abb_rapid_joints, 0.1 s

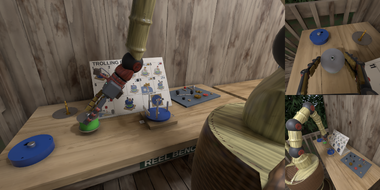R joints -19 21 31 110 112 34 24, 529 323 80, 26 63 -73, 92 -38 -1, 86. Torso joints 265. Camera 9 408 361, 77 -52 -38, -56 -83 -1
MoveAbsJ [-18.9,21.2,31.2,110.3,112.4,33.9,24.1], vmax, fine, tool0;
g_MoveTo 86.2;
Set_torso [265.3];

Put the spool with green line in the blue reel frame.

MoveAbsJ [-15.2,16.5,28.1,115.5,104.4,34.7,28.7], vmax, fine, tool0;
g_MoveTo 75.9;
